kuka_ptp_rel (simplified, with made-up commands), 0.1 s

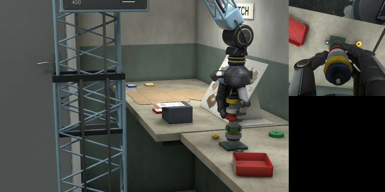R joints -22 73 34 98 -71 34 -88, 493 473 130, -1 -1 -100, -99 -14 1, 50, tips 0 -36 175, 30 20 177, 0 38 178, -30 21 178. Torso joints 883. Base. Camera 1917 -149 511, -96 20 -20, 20 98 -1

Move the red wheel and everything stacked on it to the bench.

PTP_REL {A1 0.30, A2 -0.91, A3 0.48, A4 0.56, A5 0.68, A6 0.45, A7 -0.40}
GRIP(35.0)
